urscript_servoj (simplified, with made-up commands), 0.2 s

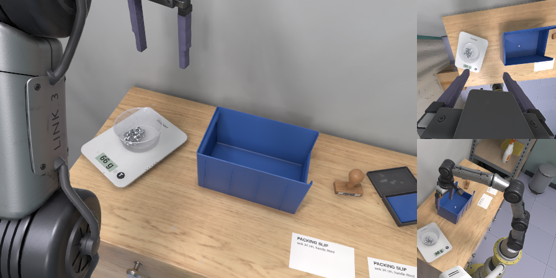R joints -22 13 7 78 0 82 22, 395 156 311, 0 0 -100, 0 -100 0, 80. Camera 8 -149 643, 58 31 -75, 50 -86 4
servoj([-0.3760, 0.2281, 0.1267, 1.3592, -0.0001, 1.4276, 0.3764])
rq_move(0)

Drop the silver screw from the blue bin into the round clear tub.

rq_move(9)
